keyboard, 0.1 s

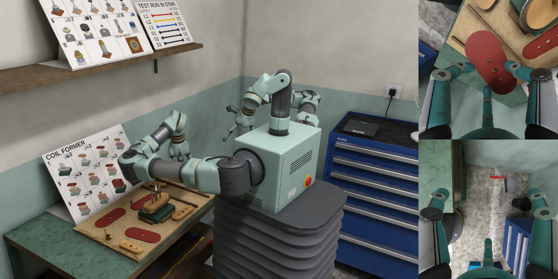R 151 672 1648, -21 91 36, 83 -2 55, 142, tips 0 -82 147, 71 41 147, -71 41 147. L -111 735 1401, 6 99 15, -76 14 -63, 59, tips 0 41 146, 30 -19 146, -30 -19 146. Camera 878, 1 39 92, 100 -1 0

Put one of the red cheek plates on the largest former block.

L> a8 r7 s15 e7 j2 x14
